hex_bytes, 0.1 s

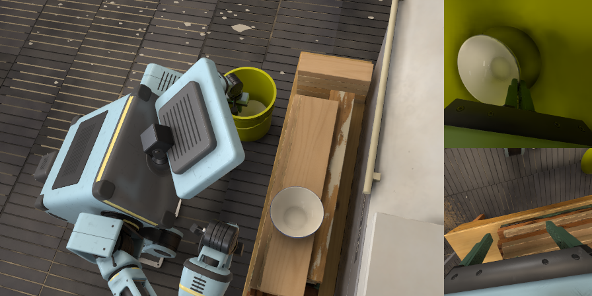R -115 1351 345, 2 100 6, 25 -6 97, 110. L -119 1961 1182, 5 100 -3, -96 6 28, 4. Camera 2056, -9 89 45, 99 10 0

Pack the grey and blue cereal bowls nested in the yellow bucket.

8008008008008008000008017FB81B800800800F1F
